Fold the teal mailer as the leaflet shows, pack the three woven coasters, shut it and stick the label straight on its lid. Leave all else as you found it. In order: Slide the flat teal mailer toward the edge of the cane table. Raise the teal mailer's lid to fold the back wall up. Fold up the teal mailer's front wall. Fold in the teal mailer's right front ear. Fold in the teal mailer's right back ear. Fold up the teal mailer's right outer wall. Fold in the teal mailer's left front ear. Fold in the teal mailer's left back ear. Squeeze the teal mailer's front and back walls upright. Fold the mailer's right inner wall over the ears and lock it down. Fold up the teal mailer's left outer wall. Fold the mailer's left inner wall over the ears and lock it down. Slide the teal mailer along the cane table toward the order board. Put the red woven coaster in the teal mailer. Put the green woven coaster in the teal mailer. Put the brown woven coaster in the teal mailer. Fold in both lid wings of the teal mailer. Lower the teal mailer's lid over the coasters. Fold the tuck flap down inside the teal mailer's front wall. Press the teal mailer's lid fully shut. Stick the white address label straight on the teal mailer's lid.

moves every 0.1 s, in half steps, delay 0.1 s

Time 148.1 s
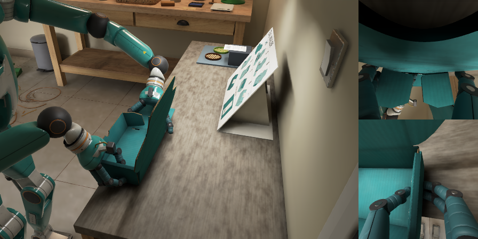C534 R464640386555582514486526404019t500478645i512515645m488514644e370605337 L477636436486563424598498480126t500583640i512418642m488417641e425577520

R499500497512490486500i500490497 Lm500501500
R498500499512490486500
R498502499510492490500t500521491i500489497
R498500499508496493500t500524489i500488496m500488496
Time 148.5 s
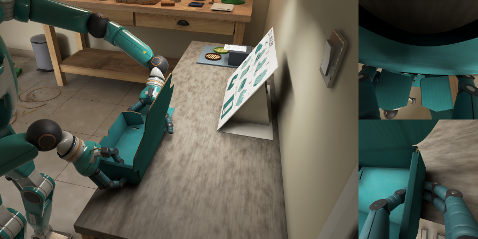C534 R464640385561575525496535407019t500477646i512515645m488513643e363607333 L477636436486563424598498480126t500584640i512418642m488416641e425577520

Rt500527488i500486495m500486496 Lm500502501
Rt500528486i500485494m500486495
hold
Ri500486495
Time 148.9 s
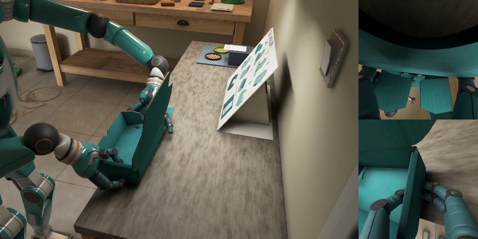C534 R463640385562574527496537407018t500478645i512514645m488513643e362608333 L477636436486563424598498480126t500584640i512418642m488416641e425577520

Lm500503502
hold
hold
R499498502 Lm500504502
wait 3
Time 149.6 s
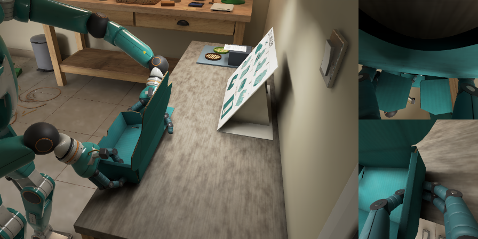C534 R463640385562574526496537407018t500478645i512514645m488513643e362608333 L476636436486563424598498480126t500584640i512418642m488417641e425577520

R500502500t500522490i500491498m500491498
R500508500t500520491i500492498m500492498
R499514502501498498500t500522491i500491498m500491498
R499516502499498493500t500524489i500488496m500489497
R499522502498498490500t500527487i500486495m500488496
